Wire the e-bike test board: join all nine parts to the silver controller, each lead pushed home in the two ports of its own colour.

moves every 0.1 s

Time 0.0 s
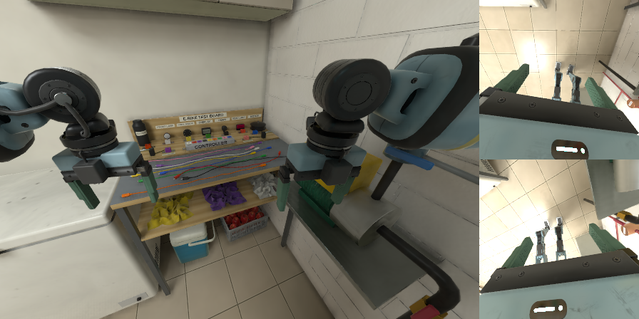C531 R537563309501600500599500515110e610521293 L439566312500600499599500515110e382523261 E492532

hold
R500495499e499506503 L500495500e498506503
R500486499501500500500e498510507 L500485499501500500500e501513507
R500478499e495509507 L500476499502500500500e503514507
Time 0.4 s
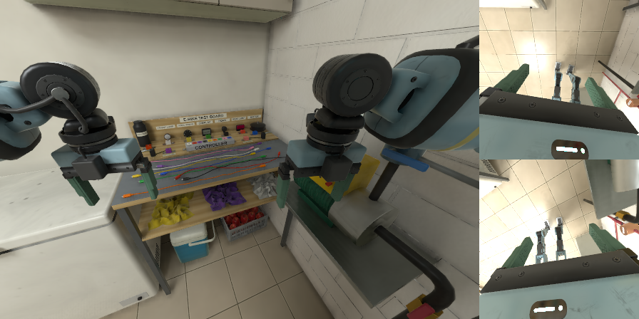C532 R537562311500600501599499515110e609527296 L439564313500600501599500515110e381528265 E492532

R500475499501500500500e493504504 L500475499e506507505
R499479500e492502501 L499479500e509502502
R500490501499500500500e493505499 L499490501e509504501
R500500502498500500500e493512501 L500501502498500500500e508510502
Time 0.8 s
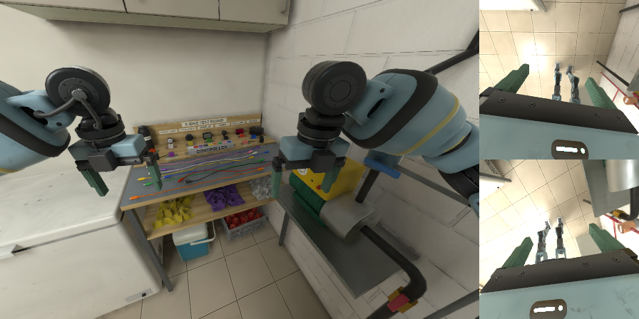C531 R535564320500600501599500515110e604539305 L437567322500600501599499515110e383541274 E492532

Re495513504 L500507502e504511504
R499503501 L500504501
hold
R500497499
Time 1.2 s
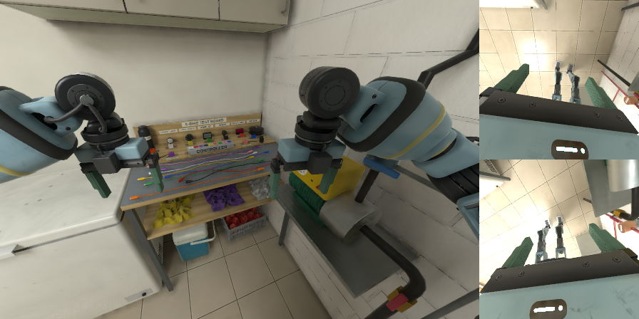C532 R535565319500600500599500515110e603542306 L437568322500600500599500515110e384544275 E492532

E501501
E506511
E514527
E519537
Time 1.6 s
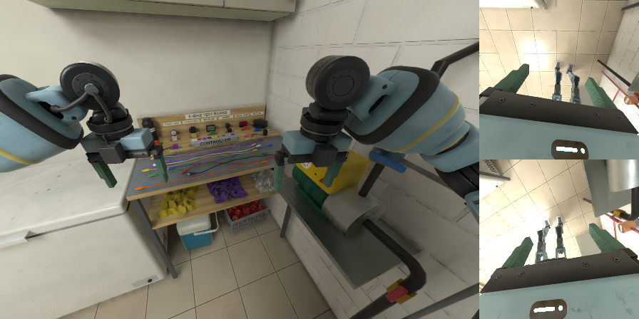C535 R538564319500600500599500512110e606540303 L441567325500600500599500512110e386542279 E493535

E516530
hold
hold
hold
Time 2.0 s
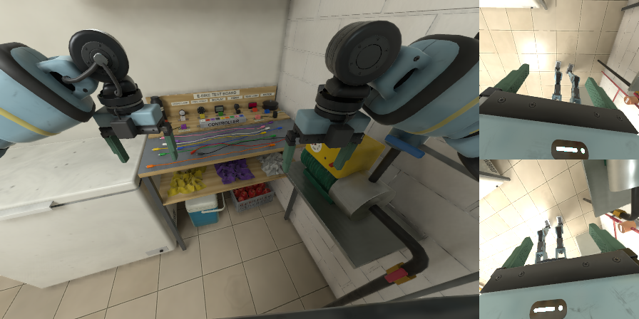C540 R542562318500600500600500507110e609539299 L445565328500600500600500507110e388540285 E496540

hold
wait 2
R501496499500499499460 L491501493497498500460e493496493
R503492499500497498460e500489498 L480502485493495500460e484492486
R504488498500496497460e500482497 L471502476490493499460e476486477
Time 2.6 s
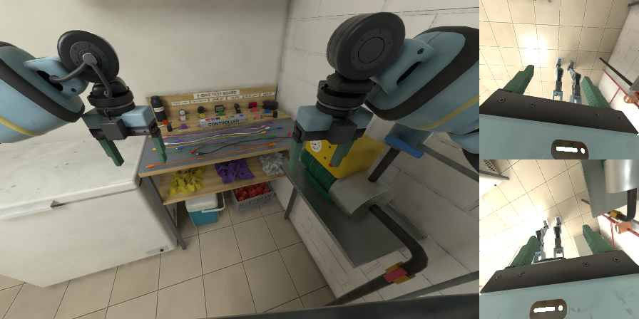C540 R543561318502600500599498510080e609537299 L439566324500600493599500512086e385539282 E496540

R505488497499495496460e500481497 L467504470487492498460e473485472
R506484497499494495460e499477495 L470500466487491496460e473483467
R506485497499494495470e499477495 L476501464486490493464e475488466
R506484496500494495500e499477494 L488499468488489490500e479496471
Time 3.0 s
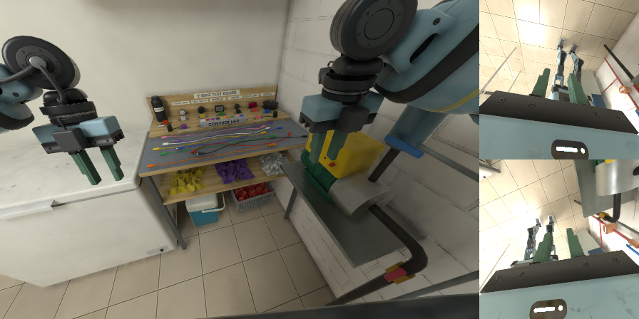C540 R546554317509600499598491519029e609527297 L427567309511596474596496527029e373533268 E496540

R506486496499494495500e498481495 L500498473490489488500
R506484496499494495500e498478493 L511493479492490486500
R506485496499494495500e498478492 L518491486493490484500
R505486495499494495500e498478491 L524490491494490484500
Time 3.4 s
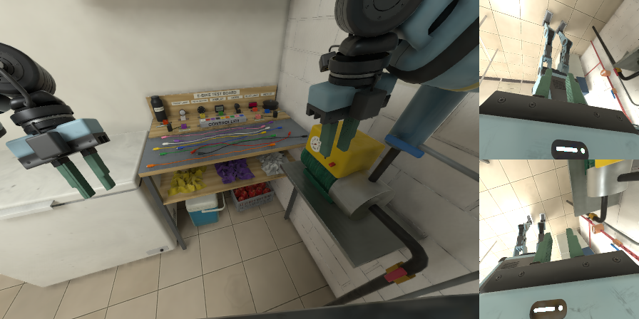C540 R548548315516599499595485527029e608518294 L432564301533589467589482541028e367535260 E496540

R505486495499494495500e498477490 L527488494496490484500
R505487496499494495500e498478490 L529487497496490484500
R505488495498494495500e497479489 L530485500496490484500e499503499
R505485494498494496500e497477487 L531480504497490484500e500506501
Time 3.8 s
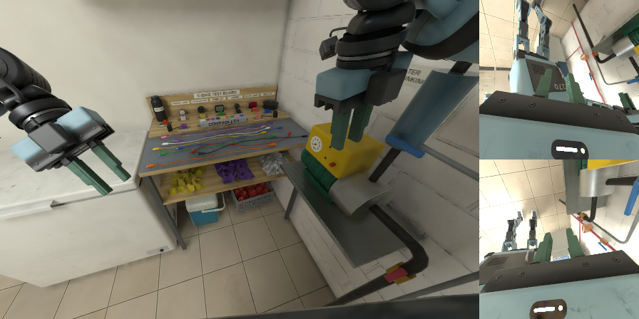C540 R550541312524597499590478537029e607508289 L446557300561574470573463557028e366537258 E496540

R505489494498495496500e497481489 L530482505495489484500e500509503
R504488495498495495500e496480488 L529479507495489484500e500504501
R504489495498494495500e495481488 L528478509495489485500
R504490494498494495500e495482488 L528477510495489485500
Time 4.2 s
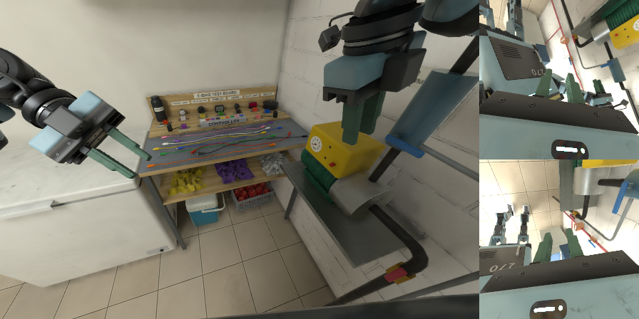C540 R552536310531595498585473546029e605500284 L459548304580555477552453571028e366539260 E496540

R504491494497494495500e493484490 L527478511494488485500
R504491494497494496500e494484488 L525477513494488486500
R503492495497494496500e494484488 L523477515494488486500
R503493495497495495500e493485489 L521476516494488486500
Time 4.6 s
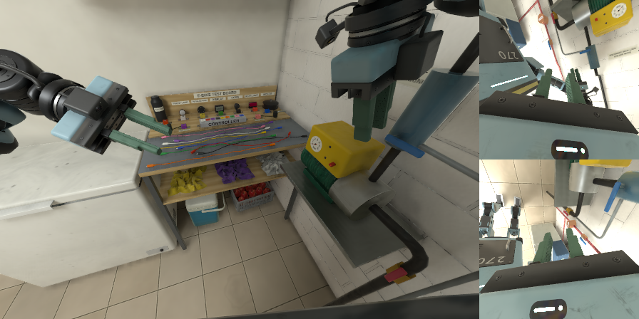C540 R554533308537593497579471554029e603493279 L469539309592538488531451582028e367540262 E496540

R503493495497495495500e493486489 L519477517493488486500
R503495495497495496500e493489491 L518480519492488487500
R502495495497495496500e493488490 L516478520492487488500
R502497495496494496500e493490492 L514480521492487488500
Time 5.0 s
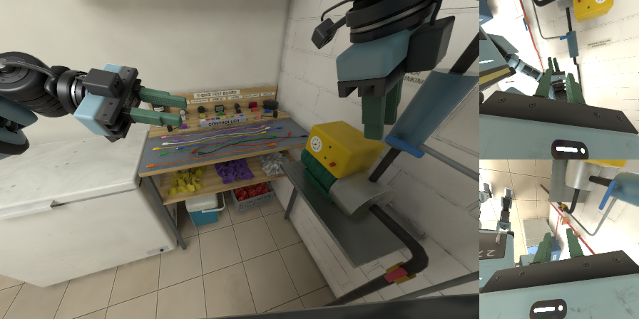C540 R555531305544590495572468562029e600487274 L477528319599516505502459591028e369540264 E496540

R502498496496494496500e493491493 L513482521491487488500
R502499497496495496500e493493495 L511484522491487488500
R502500497496495496500e493493496 L509484523491487489500
R502503497495495496500 L507488524490487490500
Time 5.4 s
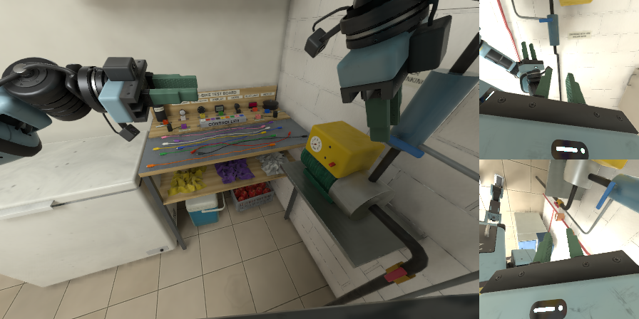C540 R556531304550587494564468570029e597484272 L482522329597501523478474594028e371540267 E496540

R501504498495495497500e494496499 L505488525490487490500
R501507500495495497500e493498501 L503493525490487490500
R501507500495495496500e494499503 L502493525490486490500
R502509501495495496500e495502506 L500495525489486491500
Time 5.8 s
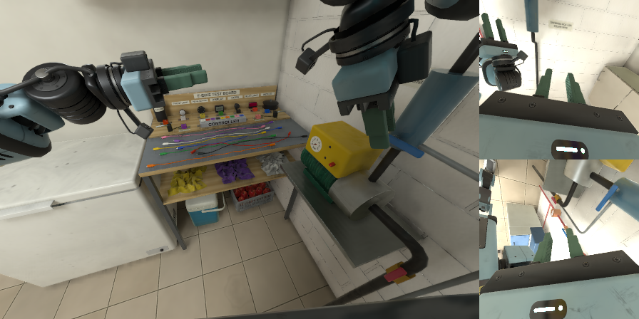C540 R556533303555583491557471577029e594483273 L483518340590492543457493590028e373537269 E496540

R502510502495495497500e496503507 L499497524490486492500
R501514504495495497500e496505510 L498503524489486492500
R501514505495495497500e496505510 L496502523489486493500
R501516505495495497500 L494506523489485493500
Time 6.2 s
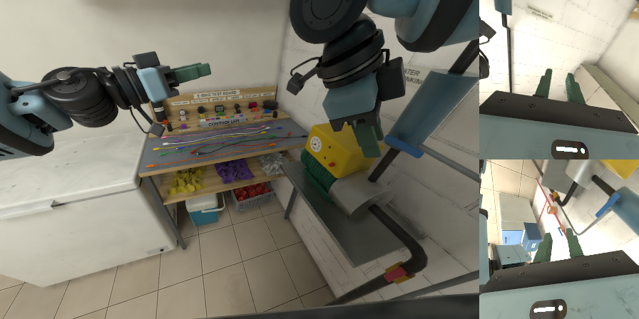C540 R557539305560580489550475583029e592485277 L481519351578491562439513578028e376528270 E496540

R502518506495495497500 L493509522489485493500
R502519507495494498500 L492511521489485494500
R502519508496494498500 L490512520489485495500
R502519509496494497500 L489514518489485495500e509488504
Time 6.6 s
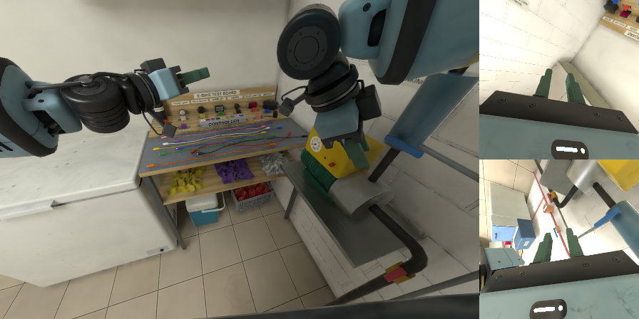C540 R558548308564576489541479589029e590489282 L477524359561496579425531559028e379520271 E496540

R501519509496494497500 L487516516489485495500
R500519509497494498500e494507510 L486518514489485495500
R501518509498493498500e493506509 L485517512489484496500
R501519508497493497500e495508510 L484520510489484497500
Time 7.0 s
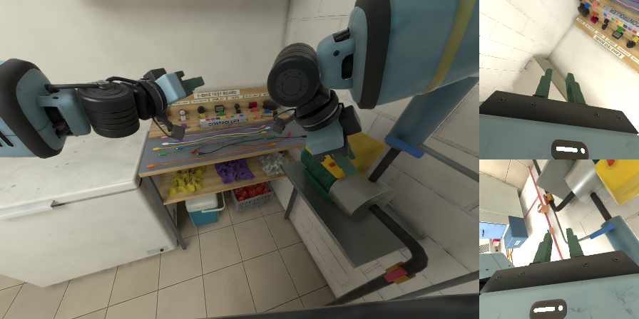C540 R558556312568573492531482593029e588492287 L470532365540507591417544533028e383516273 E496540

R501520509497493497500e493509511 L483522509490484497500
R500518510497493498500 L482523507490484497500
R500516509498493498500 L481521505490483497500
R500518508498493498500 L479524502490483498500
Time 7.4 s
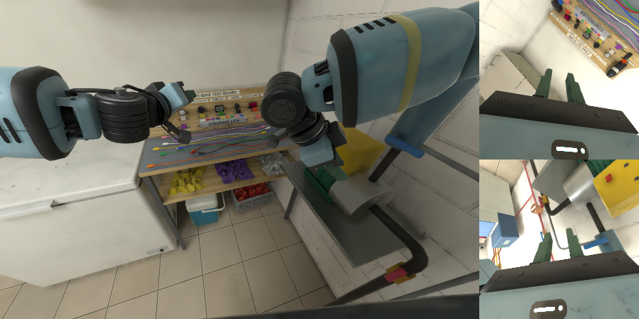C540 R558564316571570496521485597029e585496291 L462542367517520597414551505028e387514275 E496540

R499517508497493498500 L478524499491483499500
R498516509498493497500 L477525496491483499500
R498516509498493497500 L477525494491483499500
R498516508498493498500 L476524492491482499500
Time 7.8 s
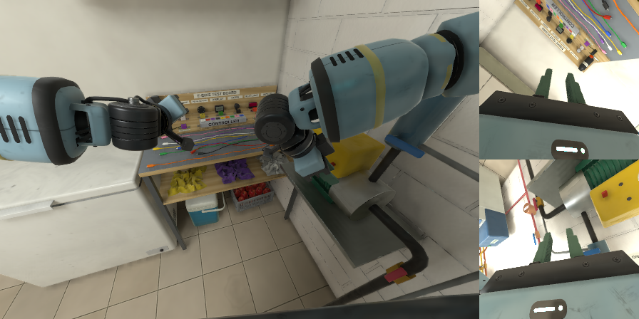C540 R558571320574567501510488599029e582500296 L451552365492532594417551476028e390514277 E496540

R498516508498493499500 L475523490491482500500
R497515508498492498500 L475523487492483501500
R496515508498492498500 L475523484492483501500e507498504
R496515507498493498500e490506506 L475522482492482501500
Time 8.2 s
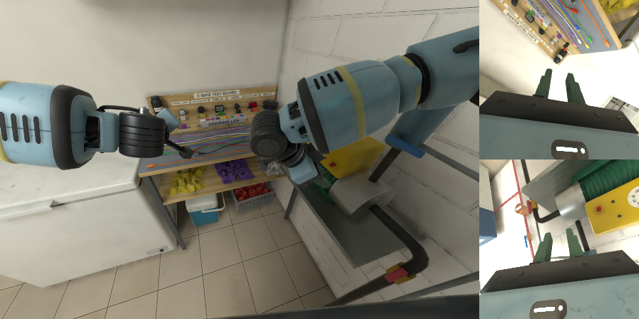C540 R556578323576565507498491600029e579504299 L440562358468543584427546449028e392513279 E496540

R496515507498493498500 L475520480492481501500
R495513507499492499500 L476519478492482501500
R495514506498493499500 L476520476492482502500
R494514506498493498500 L476520473493482502500e506501504
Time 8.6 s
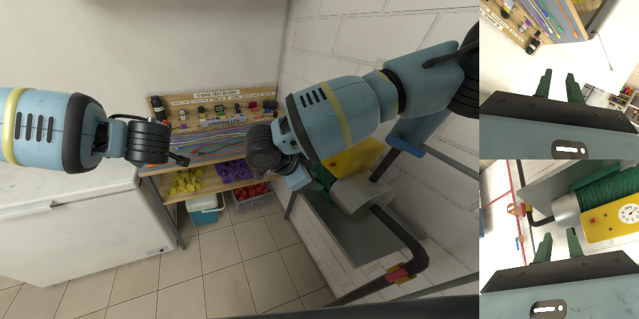C540 R554584326576564514487494599029e575507301 L430570348446551567443537426028e393514281 E496540

R494514507499492498500 L477519472493482502500e506499503
R493514506499492499500 L478517470493482502500e504501503
R493515505498493499500 L480519468492482502500
R492514505498493499500 L480519466492482502500
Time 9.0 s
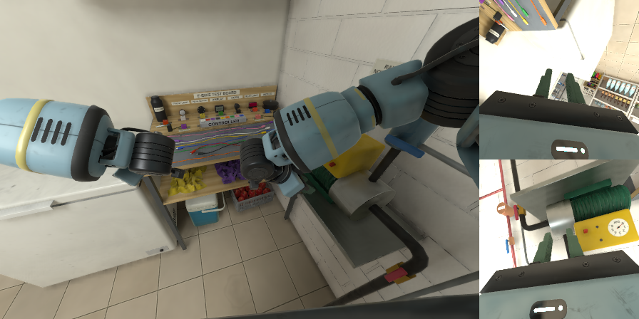C540 R551590328576562520477497597029e571511304 L421578336431554547462528412028e395516282 E496540

R492512506498492499500 L482516465492482502500e502501502
R492512505499493499500 L485516466493483501500e504496501
R493511504499494499500 L489514469494485500500e502500501
R494509502499495499500 L492511475495488500500e499503501
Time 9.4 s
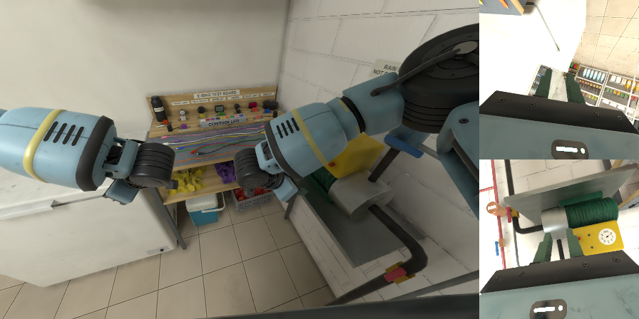C540 R548596331574561527466500594029e567515306 L414585320421557521487517402028e395516283 E496540

R496507502499496500500 L494509481496491500500e501500501
R498504501 L497505489497495500500e503499501
R500500500500499500500 L500501497e501498500
hold
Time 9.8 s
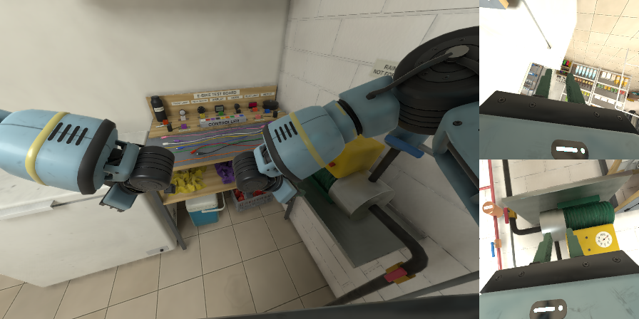C540 R547597331573561529463500593029e566515306 L413587316419557514493514401028e396516283 E496540

R500501500
hold
B504500500
B511500500
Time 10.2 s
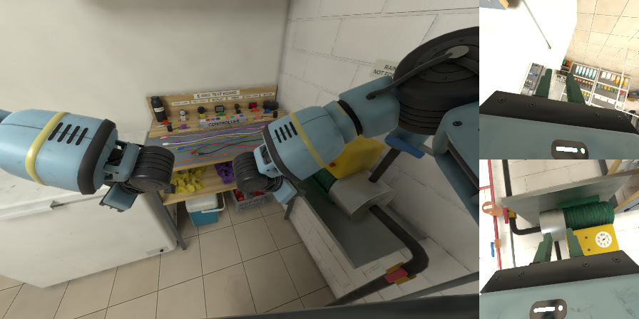C540 R547597331573561529463500593029e566515307 L414586316419557514493514401028e396516284 E496540

B518501500
L500501503500500500500 B526501500
B533501501
B540501501
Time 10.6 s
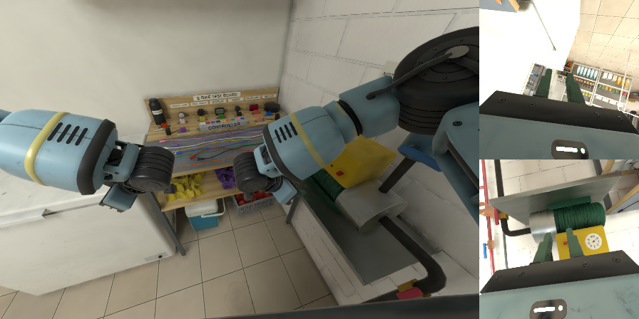C540 R547597331573561529463500593029e566515304 L414586316419557514493515401028e396516282 E496540

B546502501
B551502500
B556502500
B561502501
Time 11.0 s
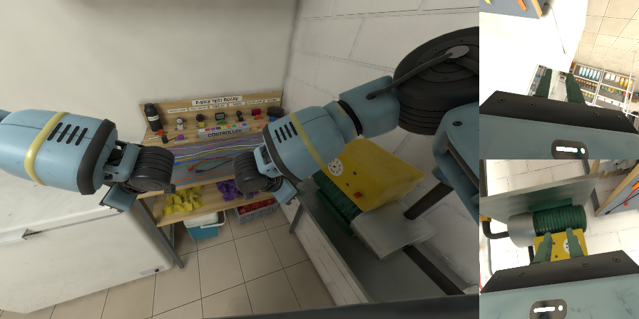C540 R547597331573561529463500593029e566515306 L414586316419557514493515401028e396516284 E496540

B564502501
B567502501
B569502501
B570503501
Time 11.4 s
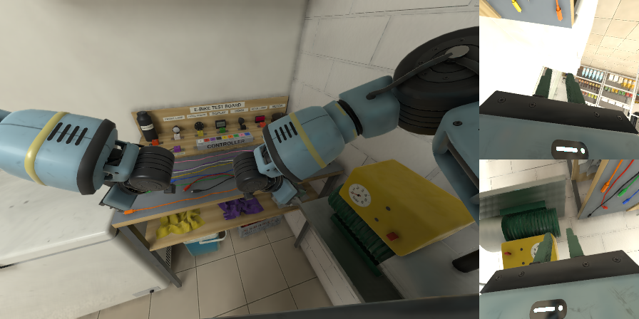C540 R547597331573561529463500593029e566515302 L414586316419557514493514401028e396516279 E496540

B570503501
B570502501
B569502501
B567502501
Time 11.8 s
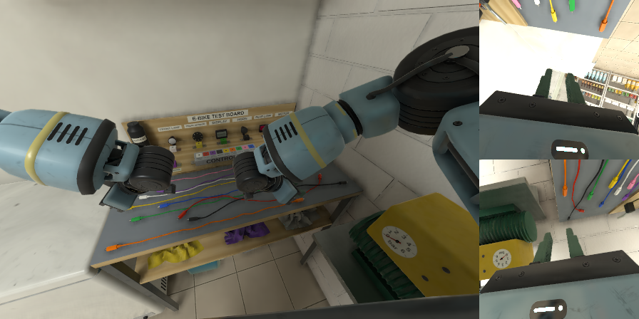C540 R547597331573561529463500593029e566515302 L414586316419557514493514401028e396516279 E496540

B564502501
B561502501
L500500499 B556502501
B551502501
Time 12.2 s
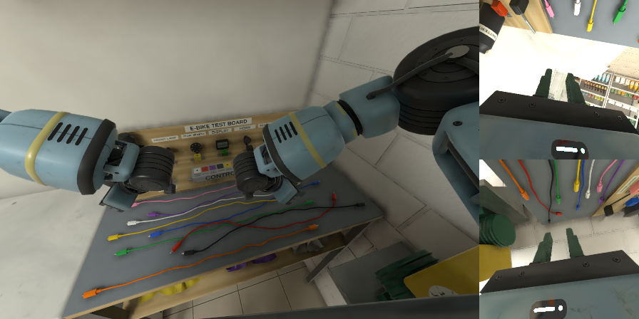C540 R547597331573561529463500593029e566515303 L414587316419558514493514401028e396516280 E496540

B546502500
B540502500
B533501500
B526501501
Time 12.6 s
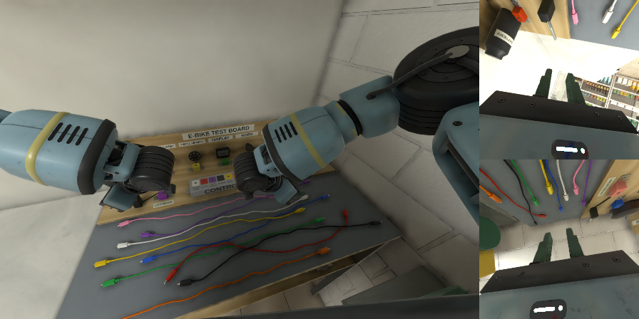C540 R547597331573561529463500593029e566515304 L414587316419558514493514401028e396516281 E496540

B519501501
B511500500
hold
hold
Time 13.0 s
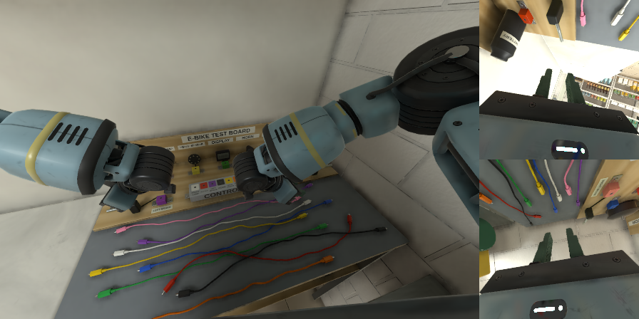C540 R547597331573561529463500593029e566515306 L414587316419557514493514401028e396516283 E496540

hold
hold
hold
hold
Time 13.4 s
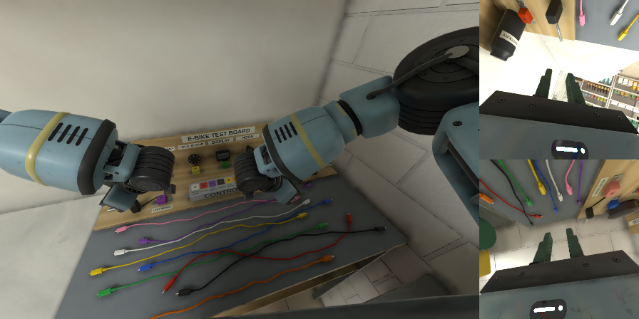C540 R547597331573561529463500593029e566515306 L414587316419557514493514401028e396516283 E496540

hold
hold
R500506497 L502507490499497500496
R500512495 L505515480498494499500
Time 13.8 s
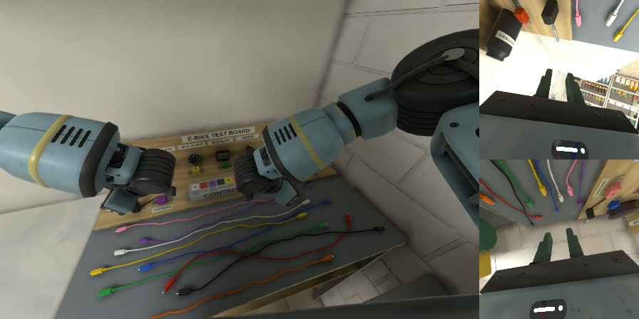C540 R547598330573561529463500593029e566516306 L414589313419558511496513401024e396517284 E496540

R500519492 L506523472496492498500e511504508
R500524490 L504529467495489498500e509504508
R501528490 L498533465495486498500e500516507
R502530492500501500500 L491537467494486497504e491525504
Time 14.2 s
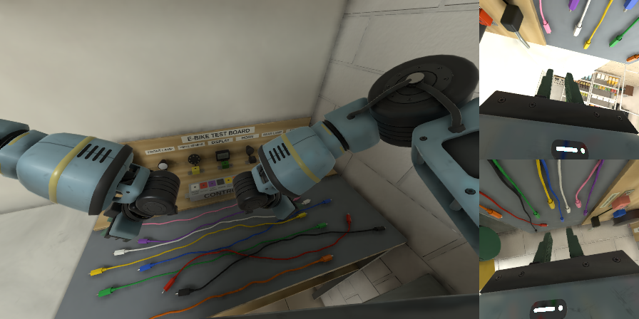C540 R547609326574561529463500593029e563522309 L415602299420560493513507401024e398521287 E496540

R503529495 L487537472494487497500e487525501
R505525498 L488533477496490498500
R506520500 L492529482498494499500
R505516501 L494526486498496499500
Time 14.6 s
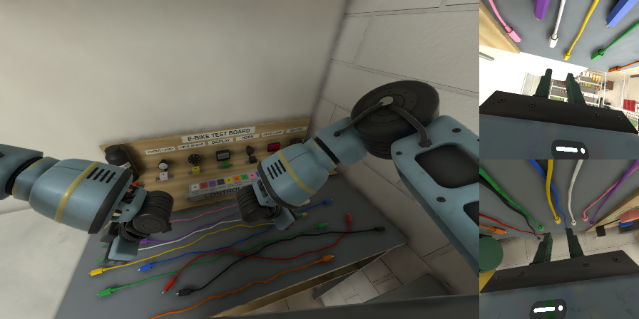C540 R549620326574561528464500593029e562530311 L410616289424561480526501403028e394532288 E496540

R504512501 L496521489
R503509501 L497515492500499500500
L498508496
hold
